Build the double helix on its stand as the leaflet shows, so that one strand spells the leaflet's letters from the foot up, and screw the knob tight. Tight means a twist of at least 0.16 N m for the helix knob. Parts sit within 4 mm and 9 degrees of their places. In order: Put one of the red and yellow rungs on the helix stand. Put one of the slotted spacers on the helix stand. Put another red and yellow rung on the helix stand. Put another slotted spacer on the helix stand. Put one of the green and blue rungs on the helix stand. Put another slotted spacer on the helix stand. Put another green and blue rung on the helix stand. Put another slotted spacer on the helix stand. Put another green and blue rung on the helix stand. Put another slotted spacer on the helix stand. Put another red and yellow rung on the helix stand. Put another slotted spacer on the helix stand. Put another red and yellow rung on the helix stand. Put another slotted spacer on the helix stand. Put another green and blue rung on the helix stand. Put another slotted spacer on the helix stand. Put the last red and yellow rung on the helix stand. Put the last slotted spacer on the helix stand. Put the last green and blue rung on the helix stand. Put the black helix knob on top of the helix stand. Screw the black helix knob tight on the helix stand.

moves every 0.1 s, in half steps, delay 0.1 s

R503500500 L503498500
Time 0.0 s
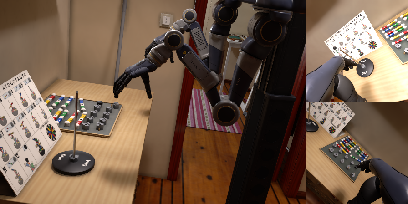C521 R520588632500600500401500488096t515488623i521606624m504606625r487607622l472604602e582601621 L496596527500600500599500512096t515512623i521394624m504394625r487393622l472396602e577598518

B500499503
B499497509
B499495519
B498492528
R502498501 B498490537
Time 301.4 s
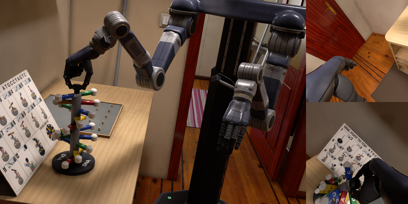C521 R450589511501600499400501502014t514527624i515567625m506545563r490542557l478542551e511589561 L574614489500600500541500591096t515512623i521394624m504394625r487393622l472396602e624616554

R504498498502608501500t505517495i503483495
R506498499502578501500t502508498i501492498
R503498500502532501500t500499500i500501500r501500500
R503498500500476500500t499498500i499501500
R502500501498426499500t500496500i500502500
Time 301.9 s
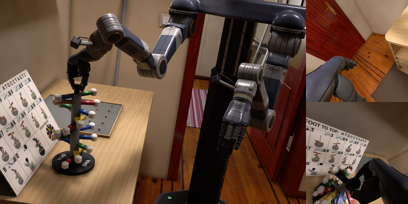C521 R450589511500600500420499560016t514526624i515570625m506545563r490542556l478542551e511575551 L574614489500600500541500591096t515512623i521394624m504394625r487393622l472396602e624616554

R500500503498400499500t500496500i500502500
R500498503500394500500t500494500i501504500m500499504r500499502l500499501
R500498503502394501500i500504500m500498507r500498506l501498505
R500498503500394500500m500498508l500498503
R500498503500394500500t501498500i500501500m500500506l501498506
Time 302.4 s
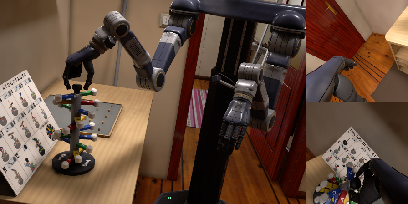C521 R450589511500600500405500469024t514520624i515575625m506543568r491541560l478540554e511590562 L574614489500600500541500591096t515512623i521394624m504394625r487393622l472396602e624616554

R500498503500394500500m500501505r499500502
R502500501498392499500r499500502l500499504
R500500500498392499500l500500502
R499498502498394499500r500500502
R500498503500394497500t500501500i500499500r500500503
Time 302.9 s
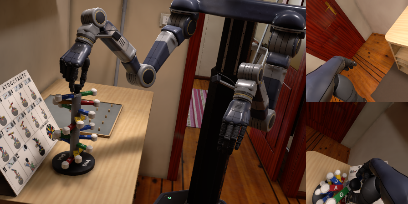C521 R450589510499600500478500403026t515519624i515575625m506544574r490540564l478539559e501590568 L574614489500600500541500591096t515512623i521394624m504394625r487393622l472396602e624616554

R502498501501392498500i500498500r500500502
R503498503500394500500t501507499i501493499m500500499r500500499l500500499
R503498503498426499500t500503500i500496500m500500501r500500501l500500501
R503496503498468499500t500509501i500491501r500500501
R503496503500490500500t500504500i500496500m499500500r500500501l501500500
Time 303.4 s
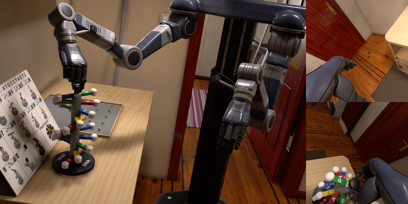C521 R450589510500600500557500418020t516523623i516571625m506544573r490540565l478539559e487573568 L574614489500600500541500591096t515512623i521394624m504394625r487393622l472396602e624616554

Rt500511498i501489497m500500497r500500497l501500497
R504500501500528500500t501518495i502484494
R504500501500572500500t501517495m500500497r500500497
R504498501500598500500t502521494i502482494m500500497r500500497l501500497
R504498501500606500500t503521494m500500497
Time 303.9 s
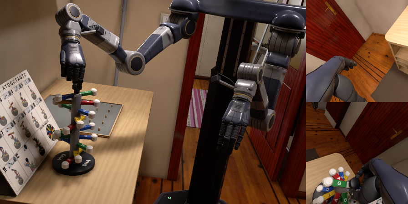C521 R450589511500600500529500404015t514525624i515566624m506544571r490540563l479539557e490579568 L574614489500600500541500591096t515512623i521394624m504394625r487393622l472396602e624616554

R504498501500608500500i503482495m500500497r500500497
R503498500500608500500m500500497r500500497l500500498
R504498501500608500500
R504498501502608501500t505520494m500500497r500501497l500501498
R504498501502608501500
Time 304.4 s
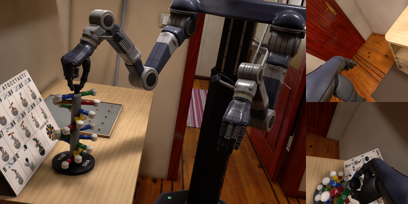C521 R450589511501600500432500426014t513526624i516567625m506544567r490540559l479539553e504592568 L574614489500600500541500591096t515512623i521394624m504394625r487393622l472396602e624616554

R504498501502608501500t506520495i502481494m500500497l500501499
R506498499502608501500
R506498499502610501500m500501498r500501499l500501499
R504498498502610501500
R504498498503608500500t505518495i503482495
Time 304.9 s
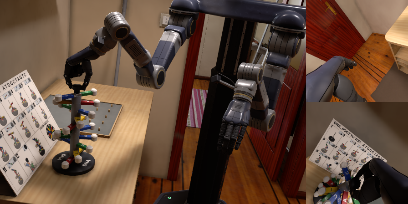C521 R450589511500600499402500521014t514527624i515567625m506544563r490541557l478541552e511587559 L574614489500600500541500591096t515512623i521394624m504394625r487393622l472396602e624616554

R506498499503580500500t502509498i501491498
R506498499502536501500t500499500i500499500m500499501r500499500l500499501
R503498500500482500500t500498500i500501500
R502500501500430500500t500497500i500502500
R502500501500402500500t500496500i501502500
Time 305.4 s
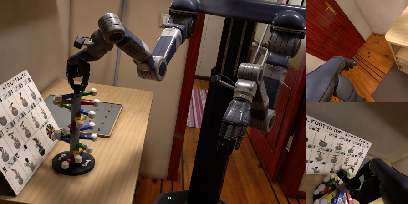C521 R450589511500600500413500550017t514525624i514570626m506544563r491540557l478540552e511577552 L574614489500600500541500591096t515512623i521394624m504394625r487393622l472396602e624616554

R503498503500394500500t500493500i500505500m500500503r500499502l500500502
R500498503500392500500i500505499m500500506r499501505l501499504
R500498503500394500500i500503500m500499507r500501505l500499503
R500498503500394500500m500500506r500499504
R499500502500394500500m500500505r500499503l500500502
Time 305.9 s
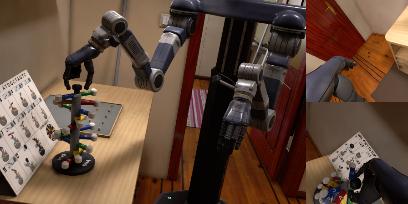C521 R450589511500600500412500452026t514518624i515576625m506543570r490541562l478539556e510592564 L574614489500600500541500591096t515512623i521394624m504394625r487393622l472396602e624616554

R499500502500394500500t501500500r500499503
R500498503498392499500
R502498501498392499500l501500502
R502498501500394497500i500499500m500500501r500501502l501500502
R502498501501394498500t500501500i500498500r500501501
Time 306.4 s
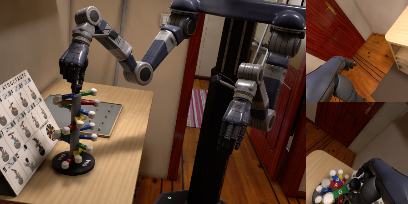C521 R450589510499600500496500400026t515518624i515576626m506543574r490540565l479539558e498588569 L574614489500600500541500591096t515512623i521394624m504394625r487393622l472396602e624616554

R502498501500394500500t501507500i501492499m500500499r500501500
R503498503498420499500t500503500i500496500m500501500r499500500
R503496503498462499500t500510500i500495500
Rt499498500i499497500m500500501
Ri500495500
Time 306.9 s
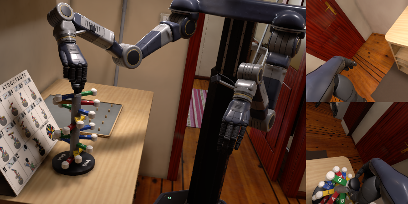C521 R450589510500600500560500420018t515523624i515570625m506544574r490540566l479539559e486572568 L574614489500600500541500591096t515512623i521394624m504394625r487393622l472396602e624616554

Ri500495500
Rt501507499i501495499m500500499
Rt501517497i502488496m500500497r501500497l500500498
Rt502522495i503483494
R503498503500532500500t501519496i502484495m500500497l501500497
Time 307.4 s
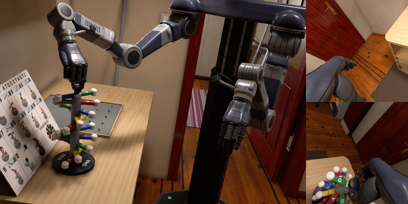C521 R450589510500600500560500420016t515524624i516566625m507544573r490540565l479539558e486572568 L574614489500600500541500591096t515512623i521394624m504394625r487393622l472396602e624616554

R503498503500574500500i502483495m500500497r500500497
R503498503500598500500t503519495i502482494m500500497l501501498
R503498503500606500500t504521494i503480493m500500497r500500497l500500498
R504500501500606500500t504520494m500500497r500500497l500500498
R504500501500606500500m500500497l500500498e557538491
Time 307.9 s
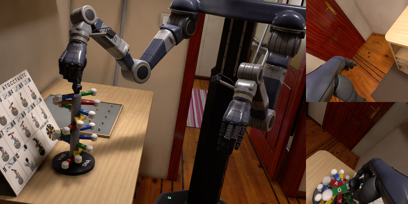C521 R450589511500600500485500401014t514525624i516566625m507544568r491540561l479540555e496587569 L574614489500600500541500591096t515512623i521394624m504394625r487393622l472396602e624616554

R506498502500608500500m500500497r500501497l500501498
R507500501502608501500
R506500499503606500500i502481494m500501497l500501498
R506498499503606500500t505519495r499501499
R506500499502608501500
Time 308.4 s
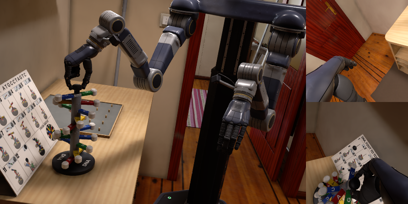C521 R450589511501600499408500462014t514526624i515566625m507544564r491541557l479541552e509592565 L574614489500600500541500591096t515512623i521394624m504394625r487393622l472396602e624615554

R506500499502608501500
R507498498503608500500i504480493r500501499l500501499
R505498497503606500500
R505498497503574500500
R504498498502530501500
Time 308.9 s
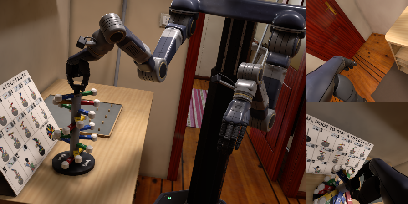C521 R450589511499600500418500557015t514526624i516567625m507545563r490542556l478542551e511579553 L574614489500600500541500591096t515512623i521394624m504394625r487393622l472396602e624615554

R504498498
hold
R502498501500500500500
hold
hold
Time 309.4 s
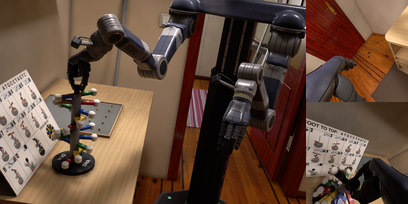C521 R450589511498600500423499563015t514526624i517567625m507545563r490542556l478542551e511576551 L574614489500600500541500591096t515512623i521394624m504394625r487393622l472396602e624615554

hold
Rt506519494r500501500
Rt503510498i500489497
R504498495501500498500t499500500i500500501r500499500
R504498495501480496500t499499500i500502500r500499500
R503500497501440496500t500497500i501502500
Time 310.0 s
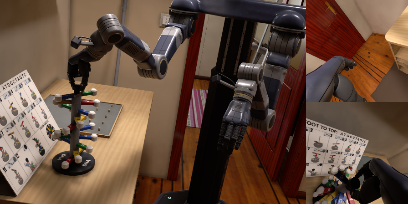C521 R450589511499600500422499562016t513526624i515569626m507545563r490542556l478542551e511575551 L574614489500600500541500591096t515512623i521394624m504394625r487393622l472396602e624615554

R503500500501410498500t500496500i501502499
R503498503500402500500t501494500i501504500m500499503r500499502l500499501
R502498504500404500500i500505500m500499506r500499506l501498505
R500498503500404500500i499503500l500499504
R499498502500404500500t501504500i499498500m499500509r500499508l501498507
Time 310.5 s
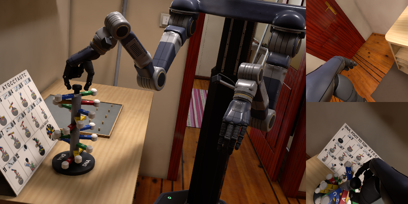C521 R450589511500600500402500482024t514520624i517575625m507544567r490541560l478540553e512589560 L574614489500600500541500591096t515512623i521394624m504394625r487393622l472396602e624615554

R499498502500404500500t502511499i500490499m500500505r500500504l500499504
R502498501497426500500t501502500i500499500m500500505r500500504l501499504
R502498501497466500500t501509498i501491498m500500499r499500500l500500501
Rt499497500i499502500m500500501r500500501l500500501
R502500501t499497501
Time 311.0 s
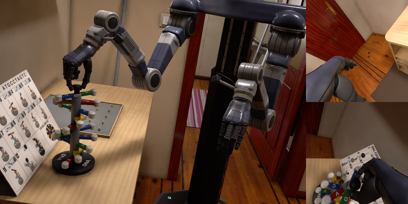C521 R450589511499600500430499428016t516525624i516568625m506543573r490540566l479539559e507593566 L574614489500600500541500591096t515512623i521394624m504394625r487393622l472396602e624615554

Rt499502500i499499500
Rt500514497i501487497m500500498r500500498l500500498
Rt502524493i503478493m500500497r500500497l501500497
Rt502524493i503478493m500500497
Rt502524493i503478493m500500497r500500497l501501497
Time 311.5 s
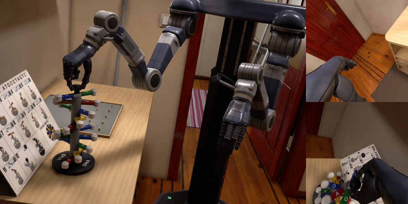C521 R450589511500600500430499429014t515526624i516567624m507543572r490540564l479539557e507593566 L574614489500600500541500591096t515512623i521394624m504394625r487393622l472396602e624615554

R502500501m500500497r500500497
R502502501500510500500m500500497l500501498
R500502503500528500500m500500497r500500497l500500498
R502504501501542498500
R503504503501546498500m500500497r500500497l500501498
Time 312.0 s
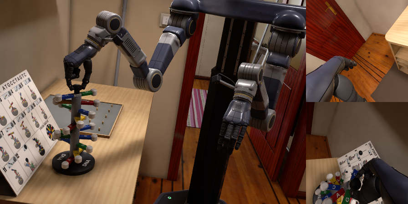C521 R450589511500600499423499436014t515526624i515566625m507543568r490540560l479540554e508593566 L574614489500600500541500591096t515512623i521394624m504394625r487393622l472396602e624615554

R503504503500546500500
R502504501502546501500m500500497r499501498l500501498
R503502500503546500500
R503502500501546498500
R503504503500534500500t505523492m500501499r500501499l500501499
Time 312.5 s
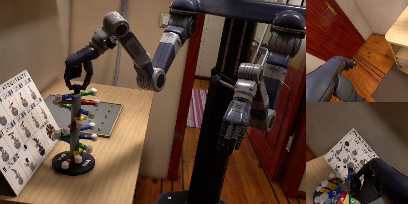C521 R450589510500600500402500479014t512527624i515567625m507544564r490541557l478541551e511591562 L574614489500600500541500591096t515512623i521394624m504394625r487393622l472396602e624615554

R503502503500516500500
Rt508523493r500502499
hold
hold
Rt504512497i501488497
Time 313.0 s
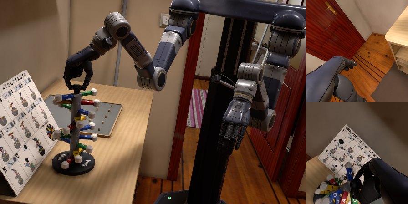C521 R450589510500600500401499490014t511527624i515567625m507544563r490543556l478542550e512589560 L574614489500600500541500591096t515512623i521394624m504394625r487393622l472396602e624615554

Rt499500500i500499500r500499500
Rt500499500i500501500
R503504503t500497500i500503500
Rt500496500i500503500
Rt501493500i500505500m500499503r500499502l500499501
Rt503495500i500506500m500499506r500499506l500499503
Ri500503500m500499508l501498506
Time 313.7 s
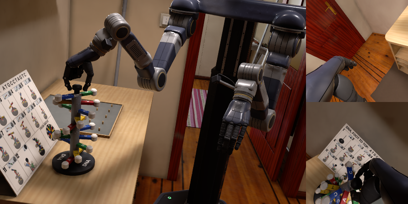C521 R450590510500600500401500490021t511522624i515572625m507544563r490542556l478542551e512590561 L574614489500600500541500591096t515512623i521394624m504394625r487393622l472396602e624615554

Rt503499500l500499504
Rt502499501m499500505r500500502
Rm499500504r500500502l500500502
Rr500500502
Rr500500502
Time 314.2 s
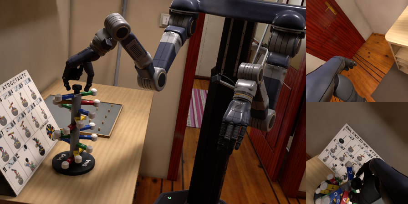C521 R450590510500600500401500490026t515518624i515575625m506543573r490541563l478540556e512590561 L574614489500600500541500591096t515512623i521394624m504394625r487393622l472396602e624615554

Rr500500502l500500502
hold
hold
Rr500499501
R502498504l501499501
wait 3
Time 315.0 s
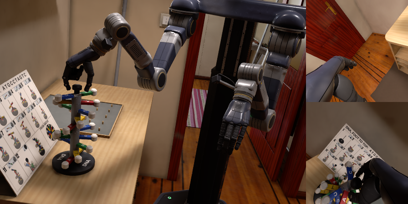C521 R450590510500600500401500490026t515518625i515575625m506543574r490540566l479539560e512590561 L574614489500600500541500591096t515512623i521394624m504394625r487393622l472396602e624615554

R500496503500462500500
R501494506500424500500t500504500i500497501
R501494506500412500500t500505499i500497500
R500496503500416500500t501512498i501490499m500500498r500500498l500500498
R500498503497448500500t500505500i500494500m500501500r500501500l501500500
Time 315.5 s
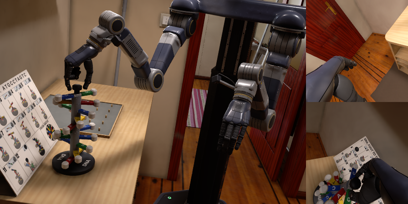C521 R450589511500600501420500440021t515522624i515573625m506543574r490540566l479539560e509592565 L574614489500600500541500591096t515512623i521394624m504394625r487393622l472396602e624615554

R502498501497482500500l500500501
Rt500502500i500497500l500500501
Rt501513496i502487496m500500498r500500498l500500498
Rt502522493i503479493m500500497r500500497
Rt502523492i503478492
R502500501t501517495i502484495m500500497r500500497l501501497
R502502501500504500500t500510498i500490498m500500497r500500497
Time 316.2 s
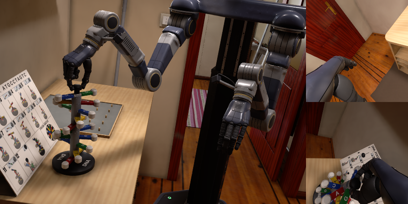C521 R450589511500600500430500429014t516526624i516567625m506544571r490540564l479539557e507593566 L574614489500600500541500591096t515512623i521394624m504394625r487393622l472396602e624615554

R503502503500520500500m500500497
R503504503500536500500t501512497i501489497m500500497r500500497l500500498
R502504501501544498500t503514497i502486496m500500497l500500498
R500504503503546500500t504517496i502483495m500500497r500500497l500500498
R503504503502546501500t507519495i502481494m500500497r500501497l500501498
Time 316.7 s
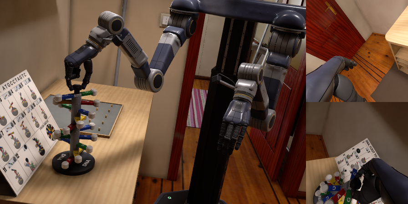C521 R450589511500600499416500446014t512526623i516567625m506544567r490540560l479540554e510593565 L574614489500600500541500591096t515512623i521394624m504394625r487393622l472396602e624615554

R503502503500546500500t508522493i502479493
R500502503501546498500t510524493i503477492m500501498
R500502503503544500500r499501499l500501499
R503502503502528501500t512524492
R503502503500512500500t514524492i500478492r499501499
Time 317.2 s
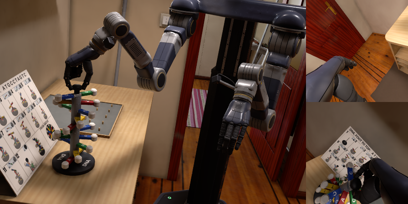C521 R450589510500600500401500485013t508527623i518566625m506545563r490541557l479541552e512590561 L574614489500600500541500591096t515512623i521394624m504394625r487393622l472396602e624615554

hold
Rt516524492r500501499
R502498501500500500500
hold
Rt517525492i503479493
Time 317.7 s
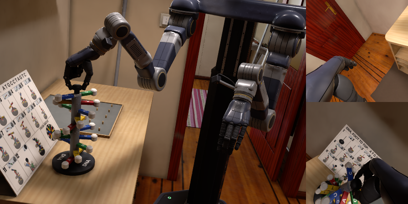C521 R450589510500600500401500489014t509527623i515566625m506545563r490543556l478542551e512590560 L574614489500600500541500591096t515512623i521394624m504394625r487393622l472396602e624615554

hold
Rt513522494i502482495
R503500503t505509498i500492498
R503504503500504500500t499500500i499500500
Rt499498500i499501500
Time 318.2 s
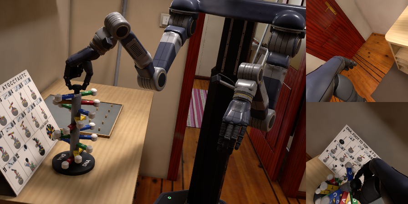C521 R450589510500600499401500488014t510527624i516567625m506545563r490543556l478542551e512590560 L574614489500600500541500591096t515512623i521394624m504394625r487393622l472396602e624615554

R503502505t500497500i500502500
Rt500496500i500503500
Rt502492500i500506500m500499504r500500503l500498502
R502498501t504494501i500507500m500498507r500499504l501497503
Rt505496501i500505500m500498508r500498507l501498505
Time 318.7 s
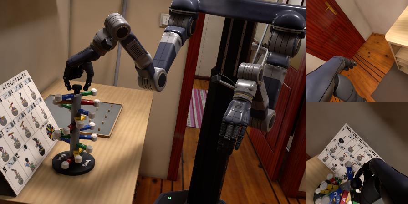C521 R450590511500600500400500490023t510520624i515573625m506544565r490542557l478541552e512590561 L574614489500600500541500591096t515512623i521394624m504394625r487393622l472396602e624615554

Ri500501500m500500506
Rt502500500i500499500m500501505r500500504l500500502
Rt501500500r500500502l500500502
Ri500499500r500500502
Rt501500500r500500502l500500502
Rr500500502l500500502
